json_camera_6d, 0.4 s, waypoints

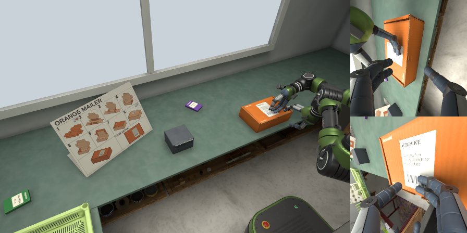R 554 -44 1190, -57 75 34, 70 23 67, 29, tips 0 -22 145, 12 27 147, -12 21 147. L 605 3 1107, -31 7 95, 30 95 2, 65, tips 0 41 146, 12 -41 147, -12 -41 147. Base. Camera 1685, 0 -73 -68
{"right": {"position": [0.554, -0.044, 1.190], "rotation": [-0.424, -0.623, 0.657, 0.702, 0.232, 0.673], "gripper": 0.029, "thumb": [0.000, -0.022, 0.145], "index": [0.012, 0.027, 0.147], "middle": [-0.012, 0.021, 0.147]}, "left": {"position": [0.605, 0.003, 1.107], "rotation": [0.904, -0.288, 0.316, 0.297, 0.955, 0.021], "gripper": 0.065, "thumb": [0.000, 0.041, 0.146], "index": [0.012, -0.041, 0.147], "middle": [-0.012, -0.041, 0.147]}, "base": [0.000, 0.000, 0.000]}

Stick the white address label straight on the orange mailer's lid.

{"right": {"position": [0.554, -0.041, 1.187], "rotation": [-0.426, -0.615, 0.664, 0.702, 0.237, 0.671], "gripper": 0.030, "thumb": [0.000, -0.023, 0.145], "index": [0.012, 0.028, 0.149], "middle": [-0.012, 0.021, 0.147]}, "left": {"position": [0.605, 0.003, 1.109], "rotation": [0.904, -0.288, 0.316, 0.297, 0.955, 0.021], "gripper": 0.066, "thumb": [0.000, 0.042, 0.146], "index": [0.012, -0.041, 0.147], "middle": [-0.012, -0.041, 0.147]}, "base": [0.000, 0.000, 0.000]}
